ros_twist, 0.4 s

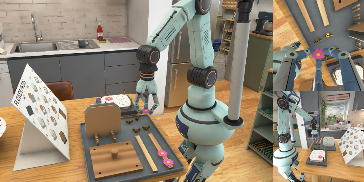R 338 143 1053, 0 1 -100, 62 -78 -1, 31, tips 0 -24 146, 20 11 146, -21 13 146. Base. Camera 654 996 1545, -28 -87 -40, -96 29 2

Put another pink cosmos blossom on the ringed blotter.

twist: {linear: {x: 0.003, y: -0.274, z: 0.005}, angular: {x: 0.01, y: -0.01, z: 0.30}}
gripper: {position: 0.018}
thumb: {thumb_x: 0.000, thumb_y: 0.000, thumb_z: 0.000}
index: {index_x: 0.000, index_y: 0.000, index_z: 0.000}
middle: {middle_x: 0.000, middle_y: 0.000, middle_z: 0.000}
cmd_vel: {linear: {x: 0.000, y: 0.000}, angular: {z: 0.000}}
